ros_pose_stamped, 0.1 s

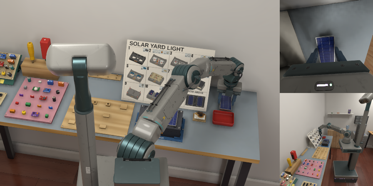R 590 -448 17, -1 0 -100, -19 -98 0, 55. Base. Camera -882 25 1453, 73 -2 -69, -1 -100 3
pose: {position: {x: 0.5900, y: -0.4482, z: 0.0172}, orientation: {x: 0.996, y: -0.094, z: -0.003, w: 0.001}}
gripper: {position: 0.0550}
base: {forward: 0.0000, left: 0.0000, turn_left: 0.000}

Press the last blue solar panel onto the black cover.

pose: {position: {x: 0.5891, y: -0.4463, z: 0.0603}, orientation: {x: 0.996, y: -0.094, z: -0.003, w: 0.001}}
gripper: {position: 0.0438}
